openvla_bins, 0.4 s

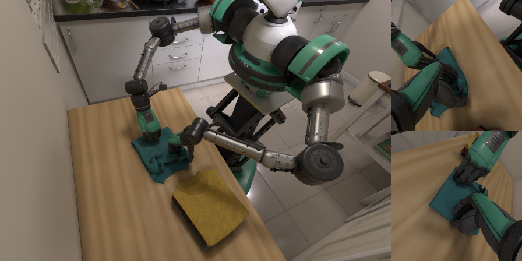R -183 17 858, -19 52 83, 55 76 -35, 11, tips 15 34 124, 21 60 125, 4 60 125, -13 57 122, -27 58 109. L -44 90 798, 1 77 64, 60 51 -62, 65, tips 15 -7 125, 21 -87 126, 4 -87 125, -12 -86 122, -27 -86 110. Base. Camera 1485, 11 -64 -76

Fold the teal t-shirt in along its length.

128 128 128 128 128 128 31 128 128 128 128 128 128 128 128 128 128 128 128 128 128 128 132 133 126 128 128 128 145 128 123 128 128 133 128 128 132 128 128 131 128 129 130 128 128 128 128
